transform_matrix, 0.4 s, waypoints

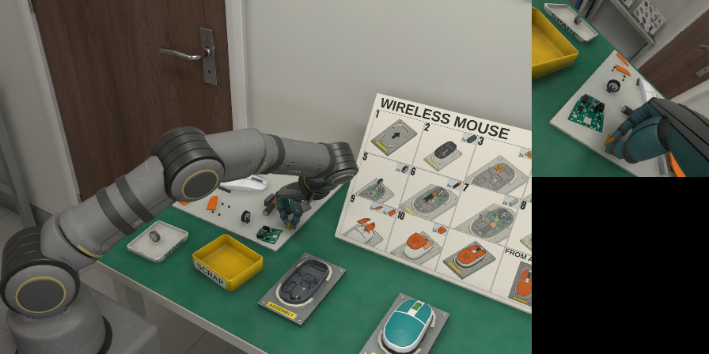R 536 -126 19, 0 0 -100, 22 98 0, 0, tips 13 32 105, 13 49 105, 6 37 56. Base. Camera -257 -627 756, 68 48 -55, 56 -83 -2
matrix: -0.976 0.216 0.000 0.536 0.216 0.976 0.000 -0.126 0.000 0.000 -1.000 0.019; gripper: 0.000; thumb: 0.013 0.032 0.105; index: 0.013 0.049 0.105; middle: 0.006 0.037 0.056
base: 0.000 0.000 0.000

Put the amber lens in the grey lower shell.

matrix: -0.972 0.233 0.007 0.535 0.233 0.972 -0.003 -0.127 -0.008 -0.001 -1.000 0.050; thumb: 0.013 0.038 0.103; index: 0.014 0.044 0.103; middle: 0.006 0.037 0.055
